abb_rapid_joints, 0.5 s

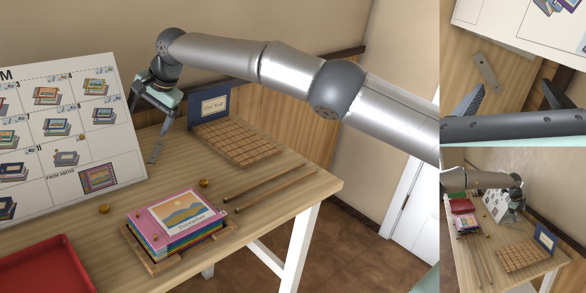R joints -34 69 -41 34 43 61 73, 786 314 93, 36 15 -92, 81 43 39, 94. Torso joints 450. Camera 51 685 536, 65 -54 -53, -61 -79 6
MoveAbsJ [-33.8,69.3,-41.1,34.4,42.8,61.4,73.0], vmax, fine, tool0;
g_MoveTo 93.9;
Set_torso [449.6];

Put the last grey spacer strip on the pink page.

MoveAbsJ [-33.9,71.8,-41.0,34.1,43.6,60.2,80.4], vmax, fine, tool0;
